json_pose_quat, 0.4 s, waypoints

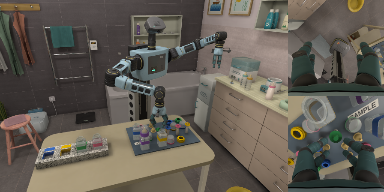R 449 -307 104, 0 0 -100, -81 -59 0, 36, tips 19 -26 131, 19 26 131, -19 26 131, -19 -26 131. L 428 364 369, 0 0 -100, 52 -86 0, 112, tips 19 66 131, 19 -66 131, -19 -66 131, -19 66 131. Base. Camera 1119 -1019 757, -68 60 -42, 66 75 0
{"right": {"position": [0.449, -0.307, 0.104], "rotation": [0.001, -0.892, 0.452, 0.001], "gripper": 0.036, "thumb": [0.019, -0.026, 0.131], "index": [0.019, 0.026, 0.131], "middle": [-0.019, 0.026, 0.131], "ring": [-0.019, -0.026, 0.131]}, "left": {"position": [0.428, 0.364, 0.369], "rotation": [0.000, -0.964, -0.268, 0.001], "gripper": 0.112, "thumb": [0.019, 0.066, 0.131], "index": [0.019, -0.066, 0.131], "middle": [-0.019, -0.066, 0.131], "ring": [-0.019, 0.066, 0.131]}, "base": [0.000, 0.000, 0.000]}

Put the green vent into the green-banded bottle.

{"right": {"position": [0.450, -0.306, 0.089], "rotation": [0.000, -0.890, 0.456, 0.002]}, "left": {"position": [0.428, 0.365, 0.369]}}
